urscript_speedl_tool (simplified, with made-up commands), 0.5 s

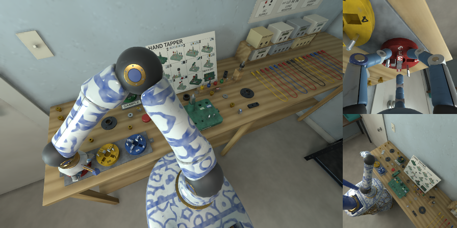R -386 625 169, -31 94 11, -73 -16 -66, 55, tips 0 -27 146, 21 13 147, -49 28 147. Base. Head -22 55. Camera 676, 0 82 57, 100 0 0

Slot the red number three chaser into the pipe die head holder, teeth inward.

speedl(in_tool([0.000, 0.000, 0.000, 0.00, 0.00, 0.00]), a=5)
rq_move(175)
set_thumb([0.000, 0.007, 0.005])
set_index([-0.007, -0.011, -0.001])
set_middle([0.000, 0.000, 0.000])
set_base([0.000, 0.000, 0.000])
set_head([0.00, 0.00])
